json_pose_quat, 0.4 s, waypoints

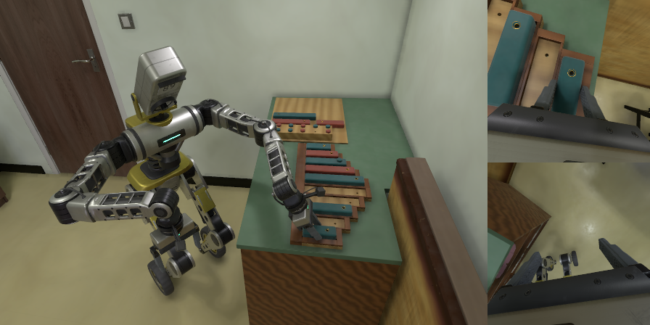R 502 -229 899, 0 0 -100, 0 -100 0, 110. L 672 186 818, 40 34 -85, 64 -76 0, 47. Base. Camera 1097 -426 1652, -64 49 -60, 65 76 -7
{"right": {"position": [0.502, -0.229, 0.899], "rotation": [0.000, -1.000, 0.000, 0.000], "gripper": 0.110}, "left": {"position": [0.672, 0.186, 0.818], "rotation": [0.096, -0.903, -0.329, -0.258], "gripper": 0.047}, "base": [0.000, 0.000, 0.000]}

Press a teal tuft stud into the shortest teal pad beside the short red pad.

{"left": {"position": [0.666, 0.190, 0.849], "rotation": [0.095, -0.904, -0.330, -0.256]}}
